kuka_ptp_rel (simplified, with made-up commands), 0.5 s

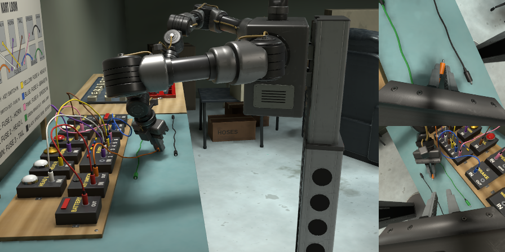R joints 103 39 -98 125 -44 6 97, 457 -67 180, 7 63 -77, 99 -11 0, 23. L joints 87 33 -105 114 -50 7 60, 425 90 16, -17 -47 -87, -94 33 0, 12. Torso joints 707. Base. Camera 10 1455 536, 21 -93 -30, -98 -22 -1

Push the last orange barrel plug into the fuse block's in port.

R: PTP_REL {A1 -0.22, A2 -0.05, A3 -0.10, A4 0.02, A5 0.07, A6 -0.26, A7 -0.13}
L: PTP_REL {A1 6.03, A2 5.89, A3 1.92, A4 7.99, A5 1.69, A6 -0.80, A7 -5.96}
L: GRIP(0.1)
SET_torso({t1 2.0})
